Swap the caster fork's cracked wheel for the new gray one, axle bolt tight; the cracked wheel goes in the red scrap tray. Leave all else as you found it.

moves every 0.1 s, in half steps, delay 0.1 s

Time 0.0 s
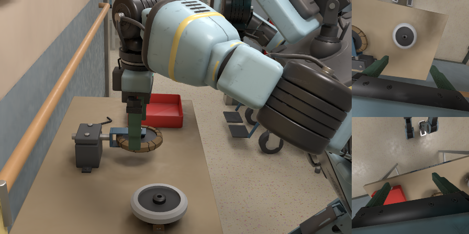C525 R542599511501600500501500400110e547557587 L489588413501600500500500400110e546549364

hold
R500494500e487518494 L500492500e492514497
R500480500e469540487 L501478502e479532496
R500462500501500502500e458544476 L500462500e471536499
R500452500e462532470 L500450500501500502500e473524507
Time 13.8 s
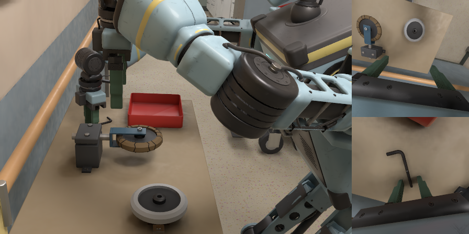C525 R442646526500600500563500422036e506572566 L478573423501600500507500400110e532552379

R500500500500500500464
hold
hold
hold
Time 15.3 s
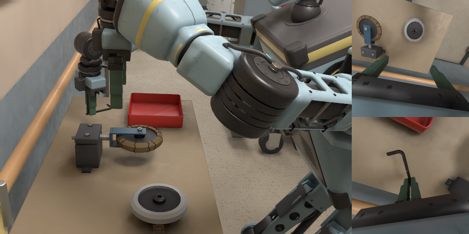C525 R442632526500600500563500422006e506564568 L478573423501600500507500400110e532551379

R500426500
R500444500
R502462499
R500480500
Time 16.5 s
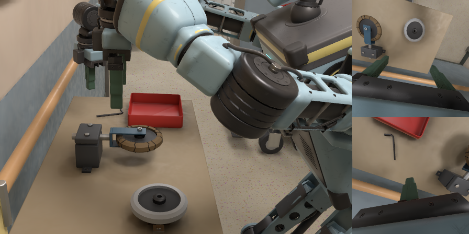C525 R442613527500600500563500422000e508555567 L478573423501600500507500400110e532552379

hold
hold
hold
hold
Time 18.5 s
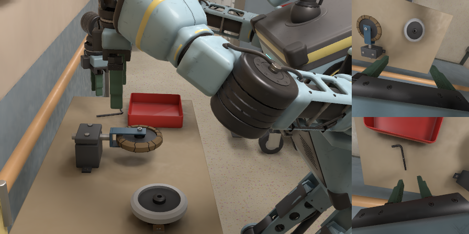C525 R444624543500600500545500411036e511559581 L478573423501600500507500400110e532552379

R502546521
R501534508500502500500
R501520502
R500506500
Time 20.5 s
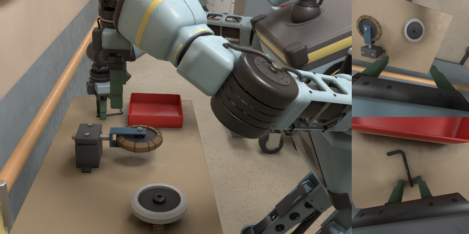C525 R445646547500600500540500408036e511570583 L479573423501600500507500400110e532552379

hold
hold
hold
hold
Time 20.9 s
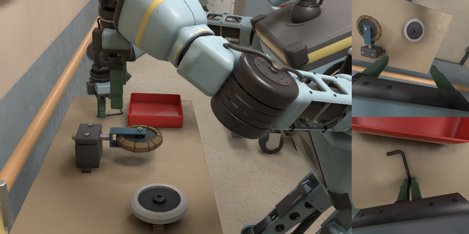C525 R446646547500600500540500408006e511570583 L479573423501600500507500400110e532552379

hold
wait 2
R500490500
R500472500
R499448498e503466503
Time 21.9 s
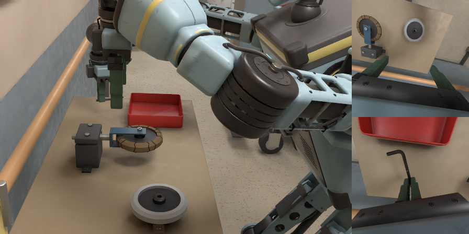C525 R445629547500600500540500408006e512562585 L478573423501600500507500400110e532551379

R502426499e506462500
R500444500
R499462498
R499480498
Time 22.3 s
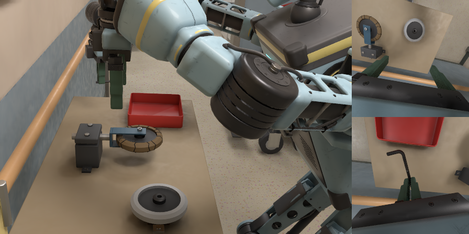C525 R446615547500600500540500408006e513554585 L479573423501600500507500400110e532552379

hold
hold
hold
B496498500
B485493500
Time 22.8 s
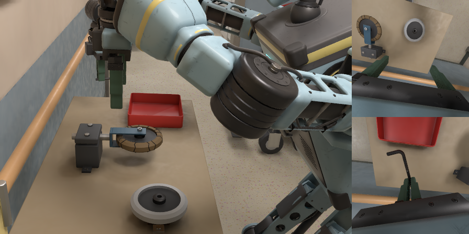C525 R445613547500600500540500408006e513553585 L478573423501600500507500400110e532552379

B471486499
B460480498
B455478498
B457479499
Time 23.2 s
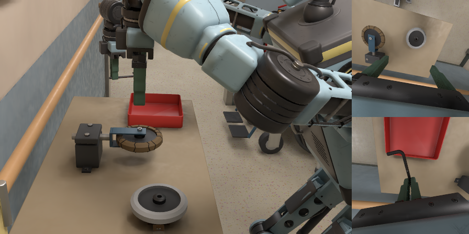C525 R458613555500600500540500408006e523554591 L491573430501600500507500400110e542552385

B467484499
B481491499
hold
hold
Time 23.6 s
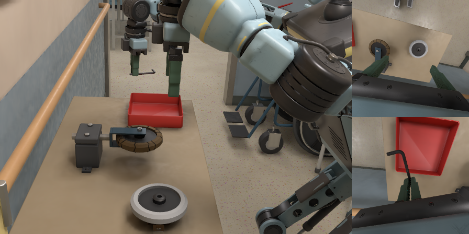C525 R471613563500600500539500408006e538553600 L504572438500600500506500400110e556552394

hold
hold
hold
hold
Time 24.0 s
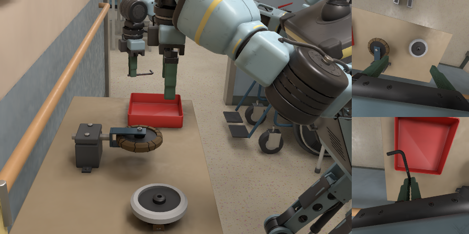C525 R470613562500600500539500408006e538553599 L502573437501600500507500400110e555552393

hold
hold
R498500501501496502500 L498506505500506500460
R498498501504490505500 L496510512500512500500e498492505
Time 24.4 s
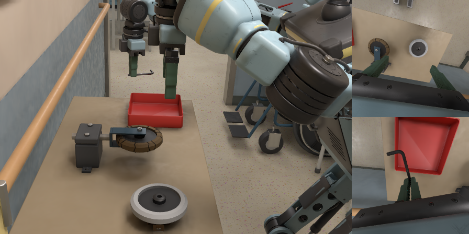C525 R470613562500600500540500408006e538553599 L502573437501600500506500400110e555552393

R494500500507482506500 L494518522500518500500e497490508
R491500499509476507500 L490524528500524500500e497488510
R491500499513470510500 L486534536500530500500e496490512
R491498499513468512500 L486536540500534500500e492488518
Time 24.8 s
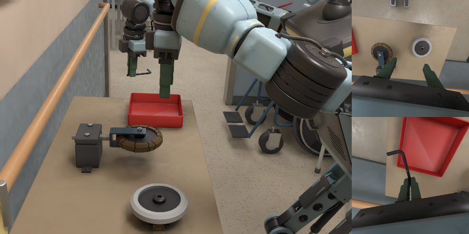C525 R468614562495600505552507415006e538553599 L500577442501600500491500400070e555550395

R489498500513466512500 L485538543500536500500e487496522
R490498502515466509500 L484538541500536500500e482508525
R487498501516466508500 L485540543500536500500
R488498498518466508500 L485540543501536502500
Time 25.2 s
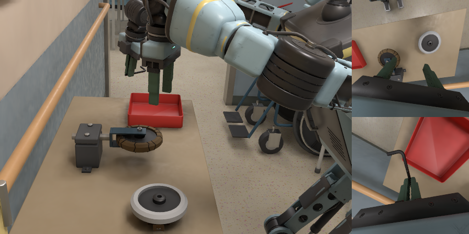C525 R466613562484598513571520432006e538551599 L497585452501600500465500406070e552549400

R489498500518468508500 L484538541501538502500
R489498500520468507500 L484538541500538500500
R489498500520468507500 L485538543500536500500
R489498500520468507500e499488492 L485540543500536500500
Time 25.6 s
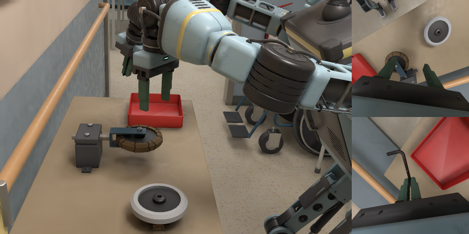C525 R464613562475594522583533455006e538550598 L494594461501600500440500420070e548554406

R489496500521468504500 L484538541500536500500
R490496497523468504500 L486538540498534501500
R490498496521468504500 L487534538501532502500
R490498496521468504500 L489530532501528502500e489508526
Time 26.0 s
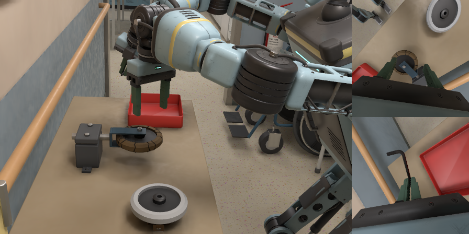C525 R461612562465589529590541482006e538548597 L491602470500600500421500438070e544558413

R491498493521468504500 L492520523500520500500
R491496489519468505500 L495514515500514500500
R492498486519466503500 L497510508
R492496486519466503500 L499502503
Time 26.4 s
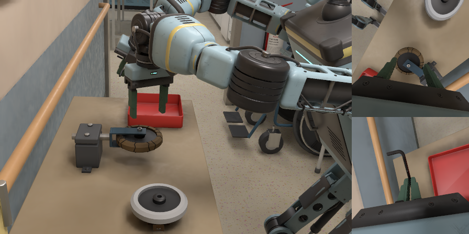C525 R459612560455583532589544511006e538547596 L489606474500600500414500450070e542560418

R490496485519468505500e503490497
R490496487519468505500e502488495
R492498486521468504500
R492498486523468504500
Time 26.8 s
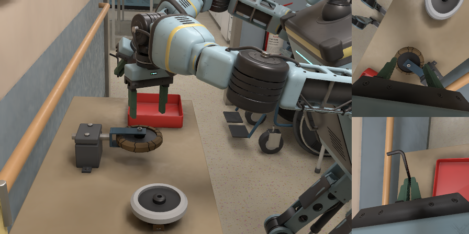C525 R457611557445577531582543538006e538546595 L489606474500600500414500450070e542560418

R491496484523470504500
R491496484524470505500e498500494
R492496486524472505500e496512501
R492498486526472505500
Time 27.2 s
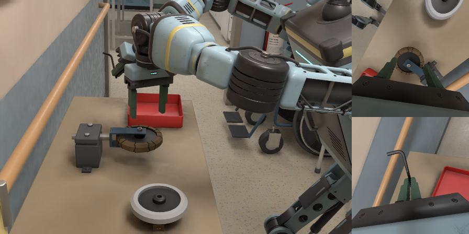C525 R456610554435570530568537563006e538545594 L489606474500600500414500450070e542560418

R492498486526472505500
R493496483526472507500e496506495
R495496483526474505500e497514503
R497498482527472504500
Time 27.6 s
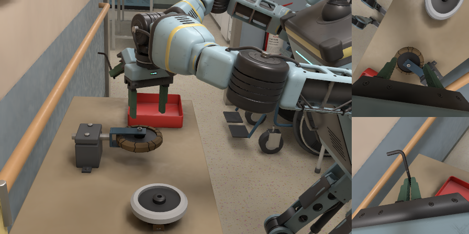C525 R454610551426561528552525582006e537546593 L489606474500600500414500450070e542560418

R497496477526472505500
R498494475526470505500e500500500
R500496474526470505500e499512507
R501498476524472505500
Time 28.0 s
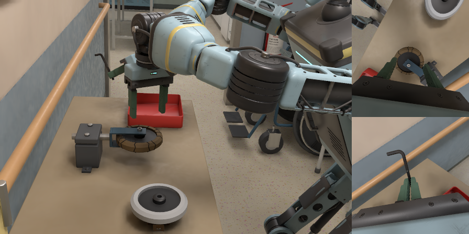C525 R454609546419554523532509594006e537547593 L489606474500600500414500450070e542560418

R500498474524472505500
R503498471526472507500e497506499
R503498471526472507500e498514505
R502498473525472509500
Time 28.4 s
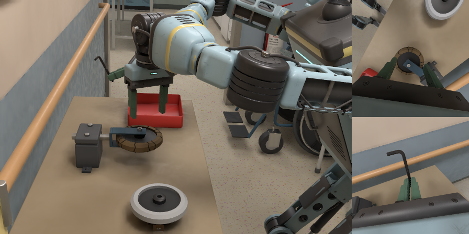C525 R454608540413546514512491599006e536549593 L489606474500600500414500450070e542560418

R502498473527474508500e497508499
R503492471528476510500e496514501
R506498472528476510500
R502498473526476511500
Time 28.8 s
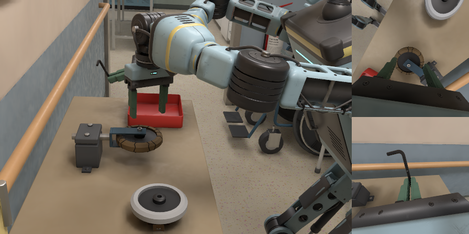C525 R455608534408538506494471596006e536551593 L489606474500600500414500450070e542560418

R504498473528476510500e497510497
R504494473529476512500e497516503
R507496474529478514500
R508494471528478515500e497506497
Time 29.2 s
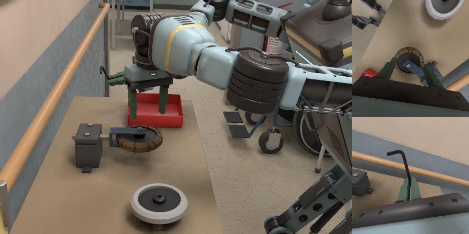C525 R455607528405530496481451585006e535553593 L489606474500600500414500450070e542560418

R513498469527476513500e496512501
R513498469527476513500e497508503
R516496470527476513500e499514507 Le500502500
R518496469528476515500e500510504
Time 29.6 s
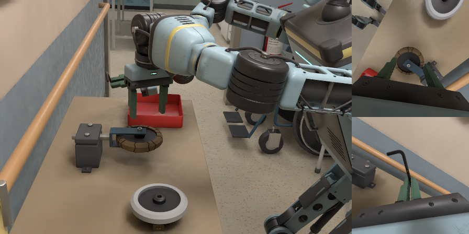C525 R458606521404522485473433569006e535555593 L489606474500600500414500450070e542560418

R520498468528478515500e499502496
R521500466528478515500e498510501
R519498467526478517500e500516504 Le500496500
R518498471526478517500e500512504
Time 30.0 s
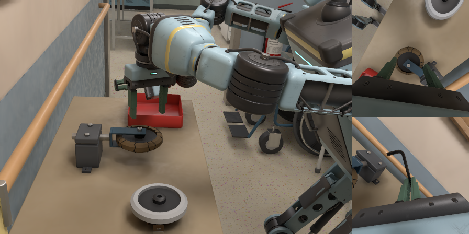C525 R462606514405516472471417549006e535556593 L489607474500600500414500450070e542561418

R520494468525478520500e500510506
R521504468526480517500e497514499
R521498466525480520500e497504493
R521494466524480523500e498508501
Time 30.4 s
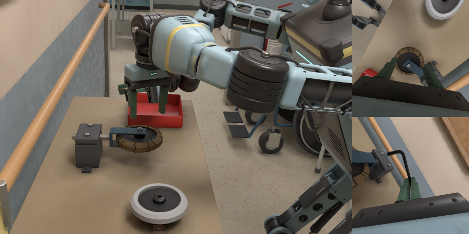C525 R466605508409510460478406527006e534559594 L489607474500600500414500450070e542560418

R522496469524480523500e498518501
R521498472524482523500e499510496
R517496472521484524500e497498486
R516514476518486519500e495508487
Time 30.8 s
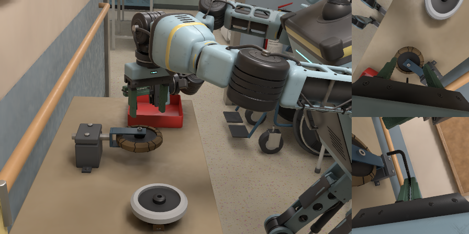C525 R471604501414503449492401508006e534561593 L489606474500600500414500450070e542559418

R509522485511492511500
R506526493504496505500
R501520497
hold
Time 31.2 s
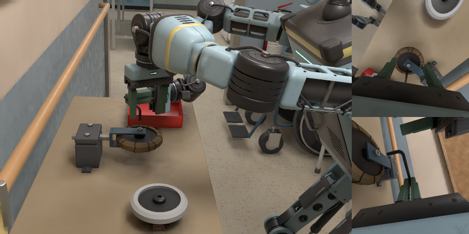C525 R473609498417500444500400500006e533564591 L489606474500600500414500450070e542560418

hold
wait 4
R500500500501500502500
hold
hold
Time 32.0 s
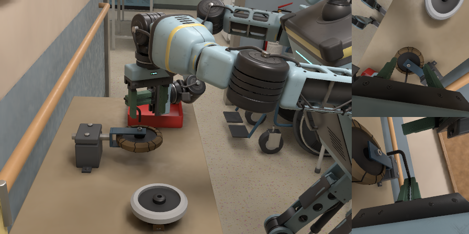C525 R473609498417500444500400500006e533564590 L489606474500600500414500450070e542560418

R502504499500502500500
R503508497
R502510495500502500500
R502510495500502500500
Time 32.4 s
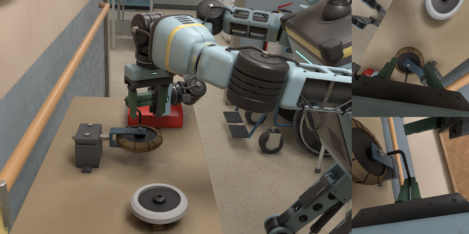C525 R473610497416500445500400500006e533565590 L489606474500600500414500450070e542560418

R504510494500502500500
R503510497500502500500
R501506497
R500504500
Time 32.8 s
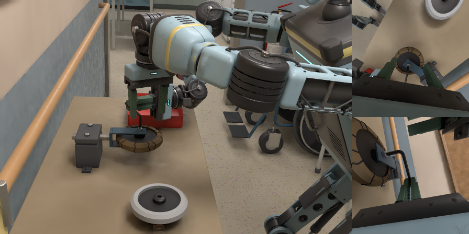C525 R474612497416500446500400500006e532567588 L489606474500600500414500450070e542560418

R500504500
R500504500
R499502498
hold
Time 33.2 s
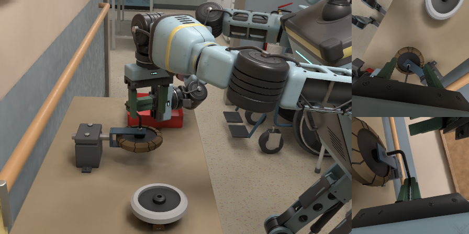C525 R474613497416500446500400500006e532567588 L489606474500600500414500450070e542560418

R497502497
hold
R497502499
R498504501500496500500
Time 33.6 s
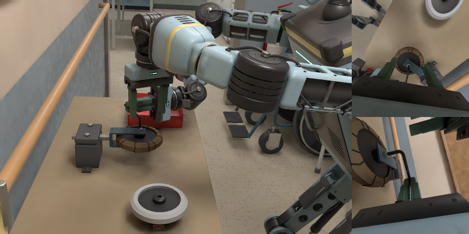C525 R473613496416500446500400500006e532568587 L489606474500600500414500450070e542560418

R497502497500492500500
R495502498500490500500e503506514
R497502499500492500500e503508512
Re501504504
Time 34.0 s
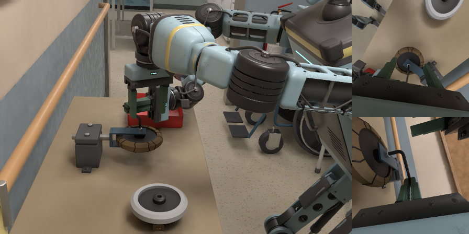C525 R472614495419500441500400500006e532568589 L489606474500600500414500450070e542560418

hold
hold
R498500501
hold
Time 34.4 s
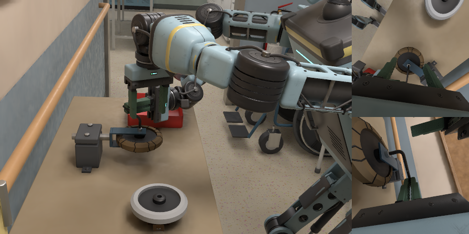C525 R473614496419500441500400500006e532569589 L489606474500600500414500450070e542560418

hold
R500500500
R498500501500500500500
R497502497500494500500
R493500494500488500500
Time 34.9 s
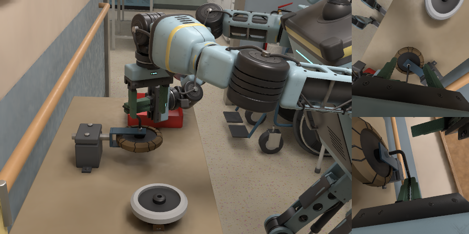C525 R472614495420500440500400500006e532569589 L489606474500600500414500450070e542560418

R491500493500484500500e504516516
R489502489500478500500e506528526
R485502484500474500500e506528519
R484500483500472500500
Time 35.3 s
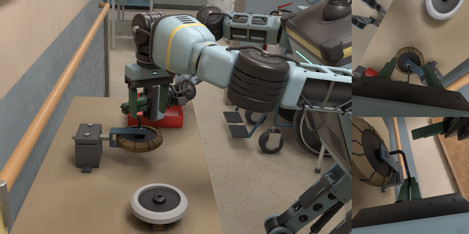C525 R471614494429500429500400501006e533572593 L490606475500600500414500450070e542560418

R485500480503472501500
R485500480500472500500
R487502477500472500500
R487502477500472500500
